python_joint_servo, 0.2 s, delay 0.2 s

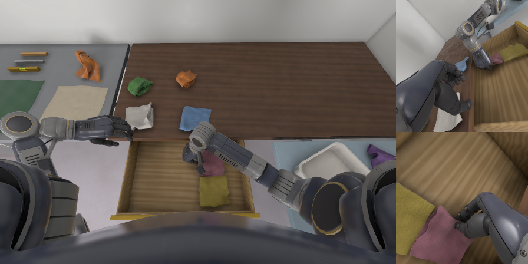R joints 24 20 -80 91 25 -85 -33, 304 -5 713, 0 -45 -90, 0 90 -45, 0, tips 16 38 125, 22 52 126, 5 52 125, -12 47 122, -27 49 109. L joints 101 27 -68 105 89 -109 -74, 319 262 902, 9 -33 -94, -26 90 -34, 43, tips 15 -18 124, 21 -76 125, 4 -75 125, -12 -76 121, -28 -77 109. Torso joints 572. Base. Head 0 63. Camera 95 1 1412, 45 0 -89, 0 -100 0
right.servo_j([0.428, 0.341, -1.404, 1.590, 0.437, -1.489, -0.584])
right.gripper.move(0.000)
right.move_thumb(0.016, 0.038, 0.125)
right.move_index(0.022, 0.052, 0.126)
right.move_middle(0.005, 0.052, 0.125)
right.move_ring(-0.012, 0.047, 0.122)
right.move_little(-0.027, 0.049, 0.109)
left.servo_j([1.769, 0.473, -1.181, 1.839, 1.552, -1.908, -1.285])
left.gripper.move(0.043)
left.move_thumb(0.015, -0.018, 0.124)
left.move_index(0.021, -0.076, 0.125)
left.move_middle(0.004, -0.075, 0.125)
left.move_ring(-0.012, -0.076, 0.121)
left.move_little(-0.028, -0.077, 0.109)
torso.move(0.572)
base.move(0.000, 0.000, 0.000)
head.move(0.001, 1.101)

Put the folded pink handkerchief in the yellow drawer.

right.servo_j([0.345, 0.367, -1.378, 1.545, 0.443, -1.472, -0.543])
right.move_thumb(0.021, 0.078, 0.102)
right.move_index(0.018, 0.028, 0.114)
right.move_middle(0.005, 0.042, 0.120)
right.move_ring(-0.012, 0.048, 0.122)
left.move_middle(0.004, -0.076, 0.125)
left.move_ring(-0.012, -0.075, 0.121)
head.move(0.000, 1.101)
